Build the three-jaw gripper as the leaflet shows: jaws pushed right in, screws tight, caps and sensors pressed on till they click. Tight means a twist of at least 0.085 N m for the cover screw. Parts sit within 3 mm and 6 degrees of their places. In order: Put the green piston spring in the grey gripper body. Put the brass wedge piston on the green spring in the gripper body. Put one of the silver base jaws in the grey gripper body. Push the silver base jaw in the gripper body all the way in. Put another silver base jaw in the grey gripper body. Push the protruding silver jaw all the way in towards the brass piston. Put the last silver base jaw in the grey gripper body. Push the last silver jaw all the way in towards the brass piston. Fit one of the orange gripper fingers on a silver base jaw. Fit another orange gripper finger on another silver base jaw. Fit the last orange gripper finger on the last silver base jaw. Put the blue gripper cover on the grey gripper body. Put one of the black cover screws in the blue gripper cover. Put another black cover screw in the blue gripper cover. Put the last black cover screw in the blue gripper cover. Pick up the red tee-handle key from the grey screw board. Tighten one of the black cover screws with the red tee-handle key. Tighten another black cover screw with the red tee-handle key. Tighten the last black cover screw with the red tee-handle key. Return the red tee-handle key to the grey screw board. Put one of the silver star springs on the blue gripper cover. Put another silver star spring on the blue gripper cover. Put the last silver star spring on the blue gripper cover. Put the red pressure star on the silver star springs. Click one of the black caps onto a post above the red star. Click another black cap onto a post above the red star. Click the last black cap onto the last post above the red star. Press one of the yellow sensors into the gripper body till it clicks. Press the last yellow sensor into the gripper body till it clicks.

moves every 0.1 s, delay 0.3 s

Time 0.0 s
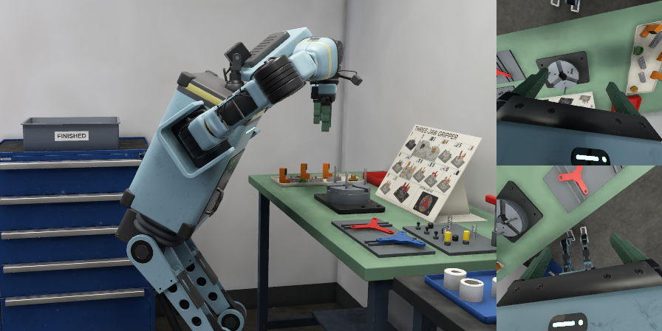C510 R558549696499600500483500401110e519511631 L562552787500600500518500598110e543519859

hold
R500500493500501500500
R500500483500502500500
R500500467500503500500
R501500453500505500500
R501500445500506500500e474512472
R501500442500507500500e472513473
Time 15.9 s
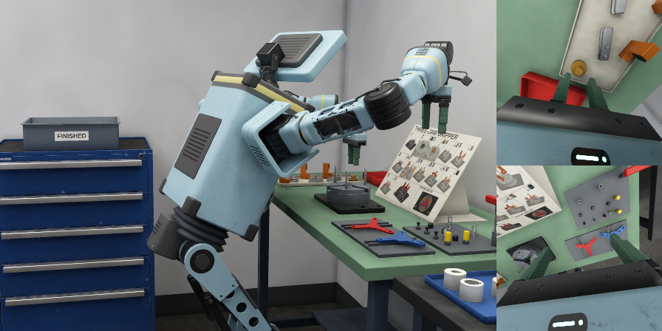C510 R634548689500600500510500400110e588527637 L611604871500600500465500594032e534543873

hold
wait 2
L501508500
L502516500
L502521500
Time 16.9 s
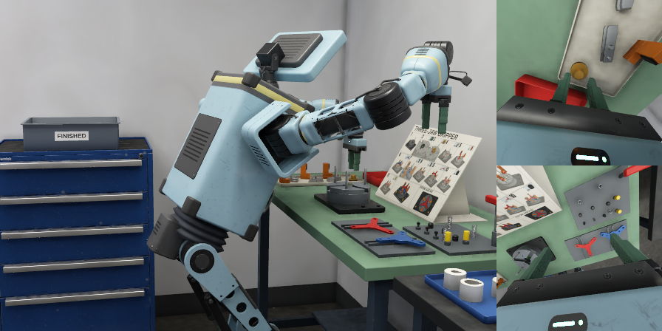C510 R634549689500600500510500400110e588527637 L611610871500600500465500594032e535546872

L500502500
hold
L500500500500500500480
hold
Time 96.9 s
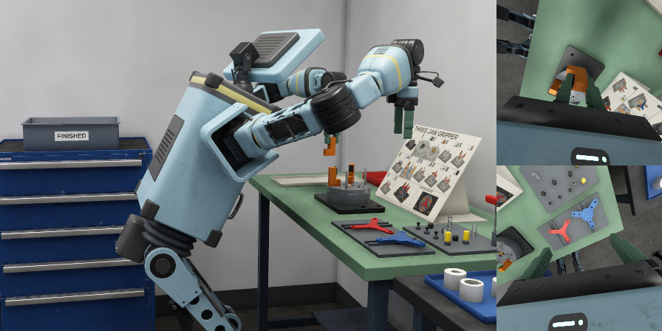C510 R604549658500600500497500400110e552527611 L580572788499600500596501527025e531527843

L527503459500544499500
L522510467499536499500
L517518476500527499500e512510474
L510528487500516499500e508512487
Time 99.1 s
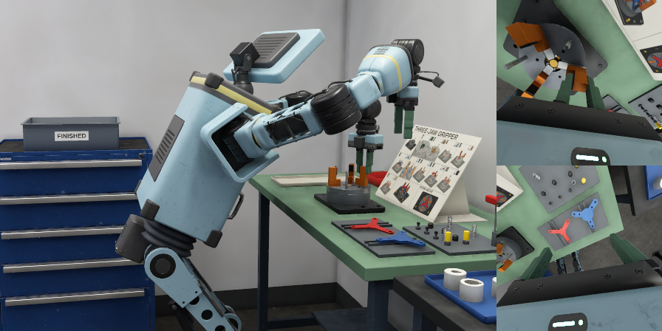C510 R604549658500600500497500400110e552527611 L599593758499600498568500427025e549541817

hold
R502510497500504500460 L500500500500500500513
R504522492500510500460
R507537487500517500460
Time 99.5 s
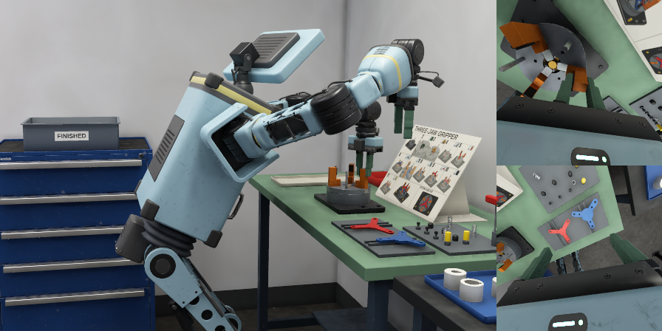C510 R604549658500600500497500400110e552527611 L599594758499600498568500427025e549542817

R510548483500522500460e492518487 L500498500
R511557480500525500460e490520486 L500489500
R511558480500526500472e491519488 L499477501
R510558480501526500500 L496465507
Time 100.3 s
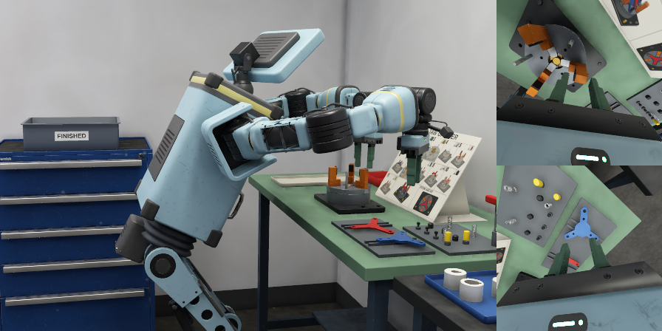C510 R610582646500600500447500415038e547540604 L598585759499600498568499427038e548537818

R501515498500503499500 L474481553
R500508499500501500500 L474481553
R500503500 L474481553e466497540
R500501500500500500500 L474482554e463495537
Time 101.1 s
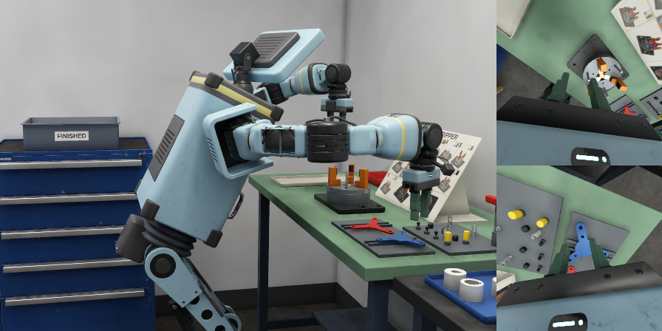C510 R613601641500600500428500430038e546546602 L578563803500600499568499427038e520528855

L475482551501500500500e463496518
L477483546e469499514
L481486538e475502511
L487491527
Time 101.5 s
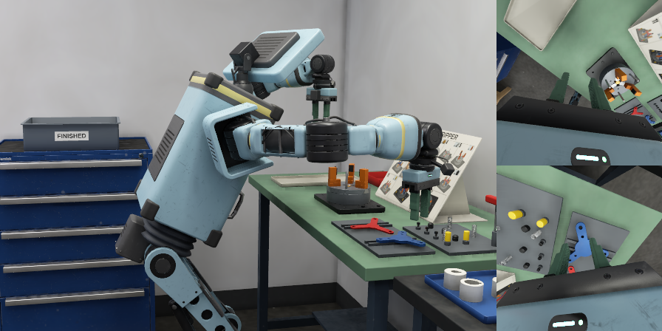C510 R613601641500600500428500430038e546546602 L567555825500600499568499426038e503526865

L492494516
L497498508
hold
L500500500
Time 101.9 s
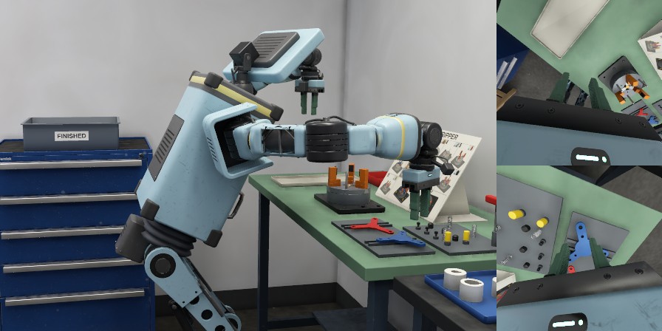C510 R613601641500600500428500430038e546545602 L560550839500600500568500426038e495527868

hold
R500502500
R499512499500501500500
R498523498499501501500
R497530497499501501500
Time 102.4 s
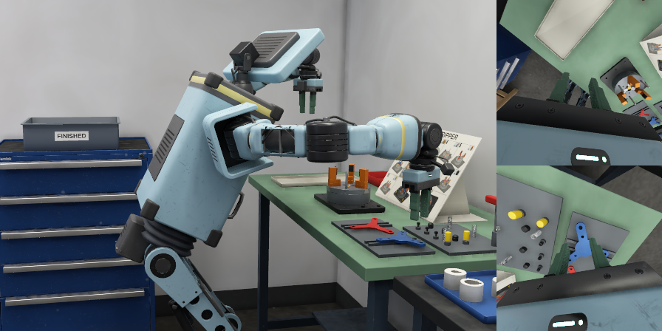C510 R613601641500600500428500430038e546546602 L559549841500600500568500426038e494527869

R498531498499502501500
R498526498
R499519499
R500511500
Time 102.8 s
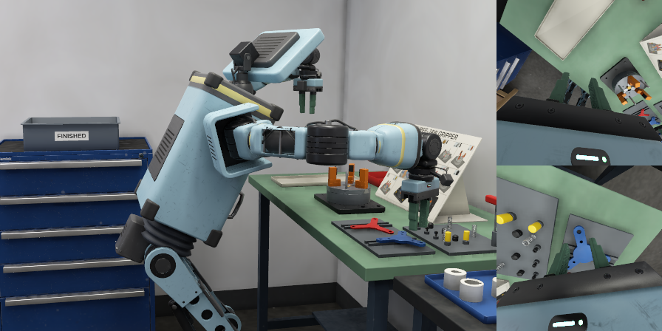C510 R612610640499600499427499431038e546548602 L559549841500600500568500426038e494527869

hold
R500500500
R500499500500500500474
R500500500
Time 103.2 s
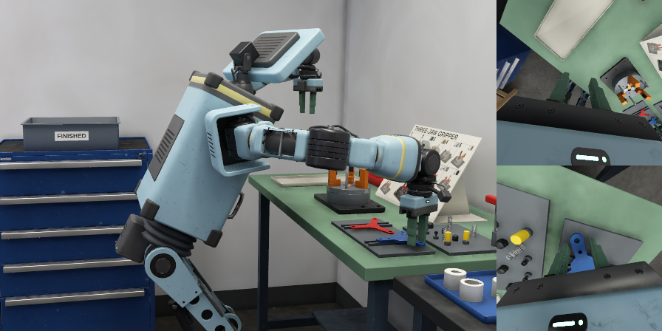C510 R612618640498600498426498432038e547550602 L559549841500600500568500426038e495527868

R500500500
hold
hold
hold
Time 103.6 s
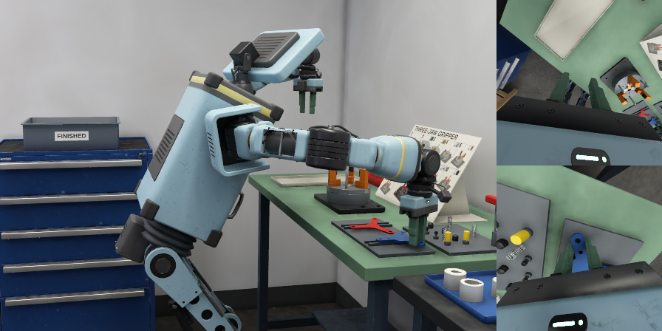C510 R612618640498600498426498432023e547550602 L559549841500600500568500426038e495527868

R500488500
R500473500
R500456500e497487498
R499444501e498485501
R499440505500499500500e501484503
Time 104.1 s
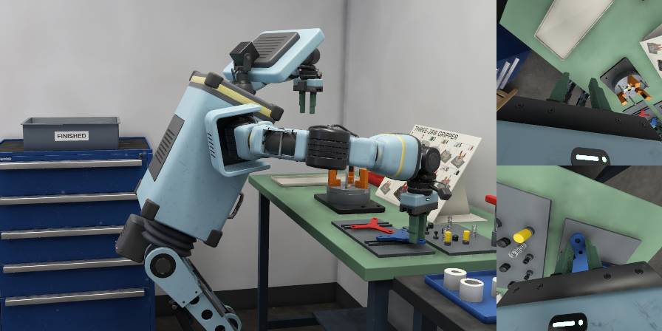C510 R612613640498600498426498432023e546549602 L559549841500600500568500426038e495527868

R498446512500497500500e505483506
R496460528500493500500
R493477544500490501500
R491491555500488501500
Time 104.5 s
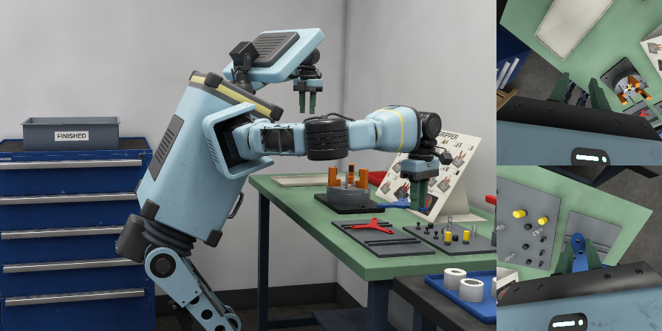C510 R611592641499600499427498431023e546544602 L559549841500600500568500427038e495527869

R490497561501486500500
R490499563501485500500e524489526
R490499564501485500500e525488530
R490500564501486500500e526488535
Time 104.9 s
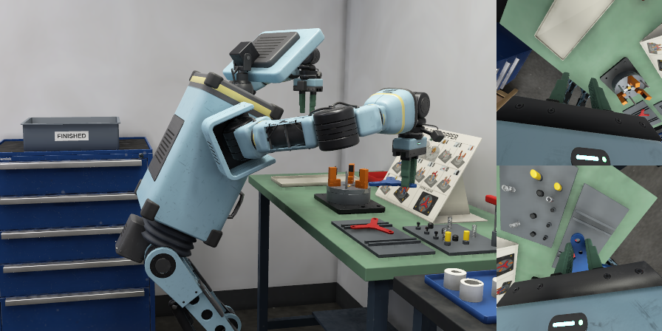C510 R608583661499600498439498421023e552538608 L559549841500600500568500427038e495527868

R489500564501486500500e525489538
R490499563501485500500
R490500562501485500500
R490499563501486500500
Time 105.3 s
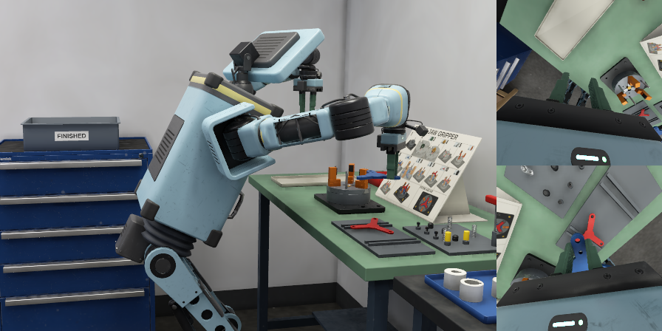C510 R603583692500600499460499408023e566532625 L559549841500600500568500426038e495527868

R489500563501486500500e518494551
R490500563501485500500e514494552
R490499563501485500500e511496555
R490500563500486499500e507498556
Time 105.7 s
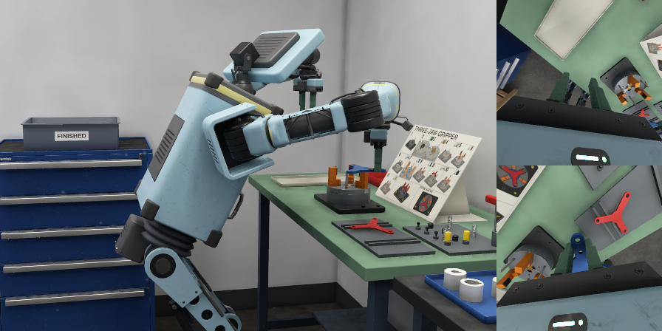C510 R599583719499600499481499402023e575530646 L559549841500600500568500427038e495527868

R490500563500486499500e503499559
R490500560501486500500
R490499556501487500500
R493500546501489499500
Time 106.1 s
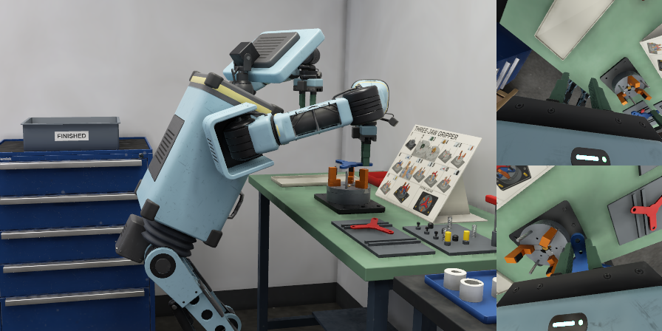C510 R594583747500600499503499400023e578529671 L559549841500600500568500426038e495527868

R495502535500492499500
R497504520500495500500
R499505509
hold
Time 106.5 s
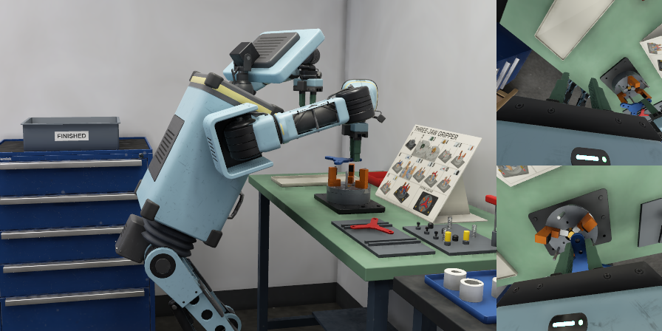C510 R591583767500600500520500402023e576531691 L559549841500600500568500427038e495527868

R500502500
hold
R500500500
hold
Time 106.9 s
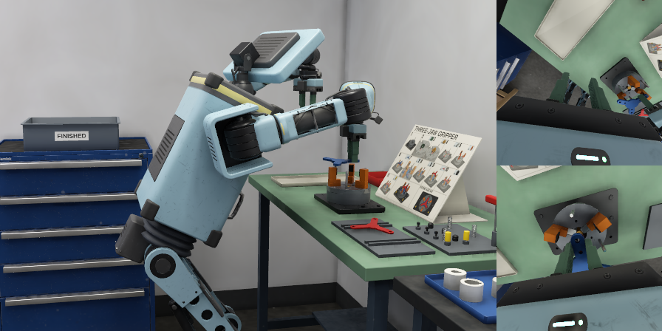C510 R591585770500600500522500402023e576532694 L559549841500600500568500426038e495527868

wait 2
R507502502
R514505504499499500500
R518508505
R517508505499500500500
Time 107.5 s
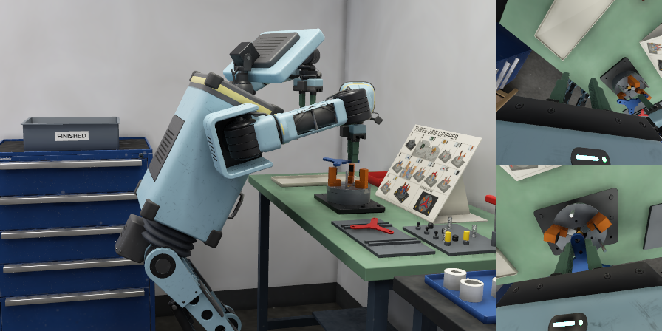C510 R591585770500600500522500402023e576532694 L559549841500600500568500426038e495527868

R513508504499500499500
R508508502499499499500
R503508501
R501508500
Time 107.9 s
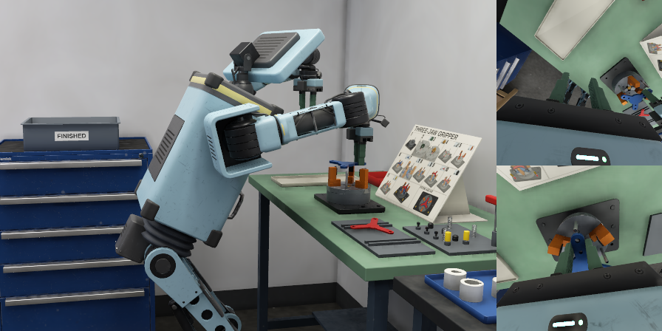C510 R597588772500600499522499403023e575535698 L559549841500600500568500427038e495527868

hold
hold
R500500500
R500500500
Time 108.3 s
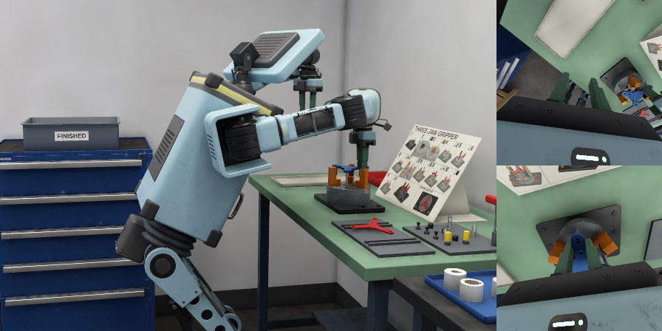C510 R599592772501600498523498403023e575537700 L559549841500600500568500426038e495527868

R500501500
R500508500
R500517500
R500522499
R500522500
